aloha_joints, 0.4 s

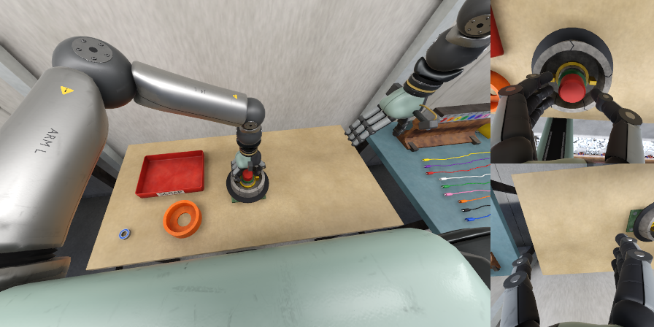R joints -11 130 5 114 -65 31 37, 427 -456 365, 0 0 -100, 0 100 0, 126, tips 0 -75 145, 23 74 147, 0 74 147, -23 74 147. L joints 102 -4 -118 92 -61 11 -84, 462 -66 159, 0 0 -100, 0 -100 0, 59, tips 0 39 145, 23 -38 147, 0 -38 147, -23 -38 147. Torso joints 844. Base. Head -7 56. Camera 125 -12 739, 55 -7 -83, -13 -99 0
[1.786, -0.065, -2.063, 1.606, -1.060, 0.199, -1.472, 0.47, 0.000, 0.039, 0.145, 0.023, -0.038, 0.147, 0.000, -0.038, 0.147, -0.023, -0.038, 0.147, -0.188, 2.262, 0.087, 1.990, -1.127, 0.549, 0.645, 1.00, 0.000, -0.075, 0.145, 0.023, 0.074, 0.147, 0.000, 0.074, 0.147, -0.023, 0.074, 0.147, 0.844, 0.000, 0.000, 0.000, -0.130, 0.979]

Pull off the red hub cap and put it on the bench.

[1.769, -0.070, -2.074, 1.596, -1.049, 0.184, -1.477, 0.48, 0.000, 0.039, 0.145, 0.023, -0.038, 0.147, 0.000, -0.038, 0.147, -0.023, -0.038, 0.147, -0.188, 2.262, 0.087, 1.990, -1.127, 0.549, 0.645, 1.00, 0.000, -0.075, 0.145, 0.023, 0.074, 0.147, 0.000, 0.074, 0.147, -0.023, 0.074, 0.147, 0.844, 0.000, 0.000, 0.000, -0.132, 0.977]
